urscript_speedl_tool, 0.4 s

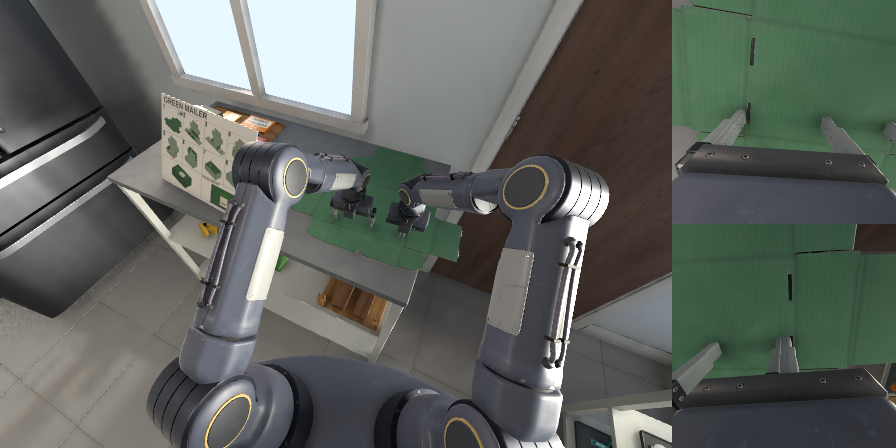R 207 690 506, 4 99 16, 94 1 -33, 0. L 56 690 559, 5 99 16, 95 0 -33, 110. Base. Head 8 52. Camera 706, 0 79 62, 100 0 0

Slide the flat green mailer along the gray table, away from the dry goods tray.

speedl(in_tool([-0.101, 0.012, -0.012, 0.01, -0.23, -0.14]), a=5) # right
rq_move(255) # right
speedl(in_tool([-0.122, 0.010, -0.015, 0.00, -0.22, -0.15]), a=5) # left
rq_move(0) # left
set_base([0.000, 0.000, 0.000])
set_head([0.00, 0.00])
